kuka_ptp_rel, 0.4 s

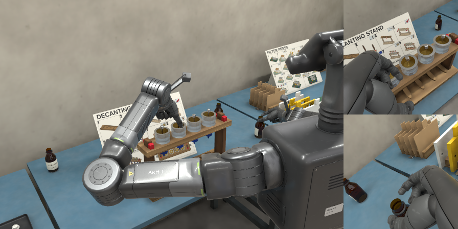R joints 56 37 -64 55 23 -14 117, 730 -304 108, 62 61 -50, 70 -71 0, 25, tips 15 19 124, 15 75 126, 6 43 74, -10 40 66, -21 39 59. L joints 70 68 -44 120 82 -75 57, 440 232 348, 0 -42 -91, -100 0 0, 26, tips 15 -18 124, 15 -75 126, 6 -43 74, -10 -41 66, -22 -39 59. Torso joints 337. Base. Camera -562 572 910, 85 -27 -45, -33 -94 -4

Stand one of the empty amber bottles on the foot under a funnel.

R: GRIP(13.1)
R: SET_thumb({thumb_x 0.1, thumb_y 5.0, thumb_z 0.0})
R: SET_index({index_x 0.1, index_y -7.9, index_z -0.9})
L: GRIP(26.1)
